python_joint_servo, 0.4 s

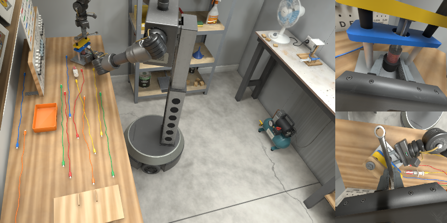R joints 111 17 -127 90 -60 20 -56, 575 -185 1061, 1 0 -100, -62 79 -1, 13. L joints 55 -8 -115 60 25 -37 -101, 601 -191 887, 76 -56 -33, -59 -81 0, 40. Torso joints 838. Base. Camera 42 1392 2050, -6 -68 -73, -99 -4 12
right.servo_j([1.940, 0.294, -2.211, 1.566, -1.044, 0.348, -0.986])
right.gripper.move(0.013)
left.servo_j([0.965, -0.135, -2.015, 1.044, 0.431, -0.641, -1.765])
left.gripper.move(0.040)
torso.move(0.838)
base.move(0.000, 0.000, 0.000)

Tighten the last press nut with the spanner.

right.servo_j([1.925, 0.290, -2.194, 1.558, -1.055, 0.340, -0.902])
right.gripper.move(0.007)
left.servo_j([0.957, -0.145, -2.008, 1.017, 0.409, -0.633, -1.755])
left.gripper.move(0.025)
